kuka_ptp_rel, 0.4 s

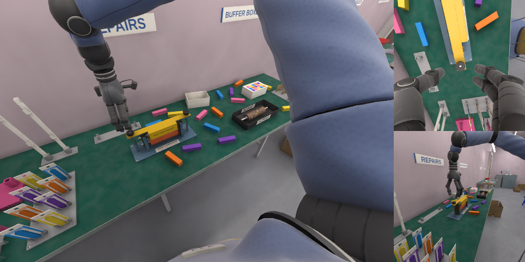R joints 123 14 -111 108 -67 26 9, 666 72 972, 0 1 -100, -100 8 0, 66, tips 0 -45 177, 15 43 178, -15 43 178. Torso joints 550. Base. Camera 132 -33 1368, 66 -26 -71, -36 -93 0

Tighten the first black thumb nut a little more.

PTP_REL {A1 4.75, A2 0.32, A3 0.95, A4 -1.99, A5 -1.30, A6 5.83, A7 -10.03}
GRIP(70.0)
